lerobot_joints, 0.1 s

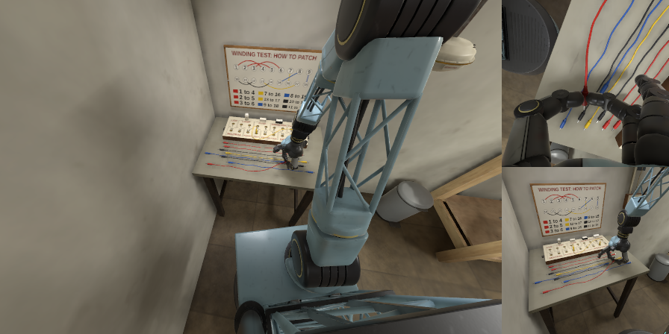R joints 4 21 -6 131 15 28 -34, 534 -59 73, 2 8 -100, 99 17 4, 2, tips 0 -15 156, 30 95 176, 0 11 159, -30 103 172. Torso joints 445. Base. Camera 13 194 787, 58 -7 -81, -12 -99 0
{"j1.pos": 4.3, "j2.pos": 21.2, "j3.pos": -6.4, "j4.pos": 130.9, "j5.pos": 15.4, "j6.pos": 28.4, "j7.pos": -33.6, "grip.pos": 2, "thumb_x.pos": 0.0, "thumb_y.pos": -14.6, "thumb_z.pos": 155.9, "index_x.pos": 30.3, "index_y.pos": 95.2, "index_z.pos": 175.9, "middle_x.pos": 0.0, "middle_y.pos": 11.1, "middle_z.pos": 158.8, "ring_x.pos": -30.3, "ring_y.pos": 103.1, "ring_z.pos": 172.3, "t1.pos": 444.7, "forward.pos": 0.0, "left.pos": 0.0, "turn_left.pos": 0.0}

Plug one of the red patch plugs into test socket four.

{"j1.pos": 12.4, "j2.pos": 24.3, "j3.pos": 2.4, "j4.pos": 124.4, "j5.pos": 17.7, "j6.pos": 35.4, "j7.pos": -52.2, "grip.pos": 0, "thumb_x.pos": 0.0, "thumb_y.pos": -3.8, "thumb_z.pos": 150.1, "index_x.pos": 30.3, "index_y.pos": 94.6, "index_z.pos": 176.1, "middle_x.pos": 0.0, "middle_y.pos": -8.1, "middle_z.pos": 145.4, "ring_x.pos": -30.3, "ring_y.pos": 96.1, "ring_z.pos": 175.3, "t1.pos": 444.7, "forward.pos": 0.0, "left.pos": 0.0, "turn_left.pos": 0.0}
